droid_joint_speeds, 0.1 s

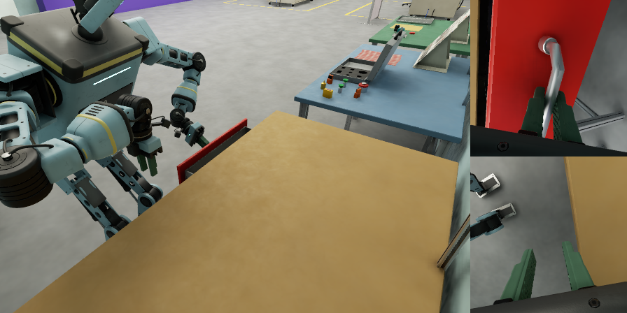R joints 109 43 -84 131 84 -94 10, 373 -152 886, 1 0 -100, 98 -21 1, 34. L joints 63 67 -105 128 -48 -61 20, 367 256 708, 86 -19 -48, -47 11 -88, 12. Torso joints 384. Base. Camera 895 -702 1438, -32 75 -58, 92 38 -1

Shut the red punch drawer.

[-0.03, 0.00, -0.02, -0.01, -0.03, 0.02, -0.01, 0.69, 0.32, -0.33, 0.24, -0.42, 0.58, 0.31, -0.19, 1.00, 0.011, 0.000, 0.000, 0.00]
